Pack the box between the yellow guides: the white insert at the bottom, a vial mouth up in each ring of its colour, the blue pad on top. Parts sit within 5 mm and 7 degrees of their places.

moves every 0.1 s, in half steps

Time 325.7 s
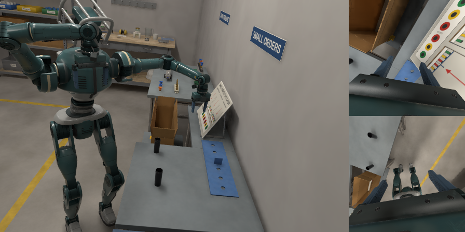C526 R423599499500600501420501439110e350556497 L557673623500600501596500530070e499610671

L500500506498500499500 B507498488
B515497474
B526494456
L501500490 B534491443
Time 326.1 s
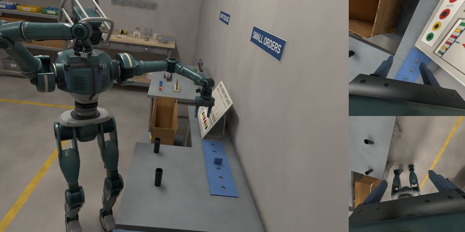C526 R417598489500600500415500447110e345556494 L563673601500600500598500520070e506610657

B538489437
B537489437
B533490443
B526492455
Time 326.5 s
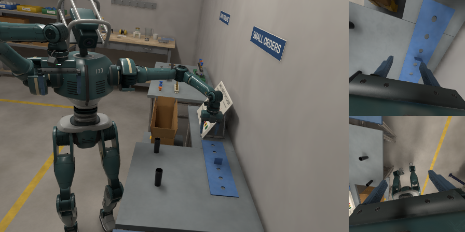C526 R403599470500600501407500463110e332556488 L565673553500600500600500502070e521610617

B517495471
hold
hold
L503504503 B500500500
